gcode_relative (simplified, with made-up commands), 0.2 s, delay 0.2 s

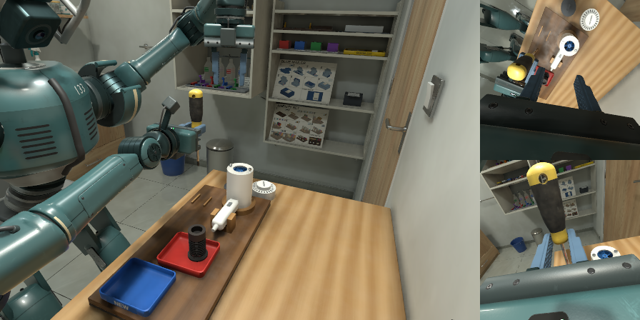R 340 189 271, -1 100 -7, 100 1 -1, 26. L 408 241 389, 0 0 -100, 96 29 0, 50. Base. Camera 691 -402 508, -32 84 -43, 93 37 3

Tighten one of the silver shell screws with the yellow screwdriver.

T1 G91 G1 X0.0 Y0.0 Z0.0 A0.0 B0.0 C0.0 S11.8
T2 G91 G1 X-20.8 Y-12.9 Z-0.2 A0.2 B0.3 C24.1 S50.4
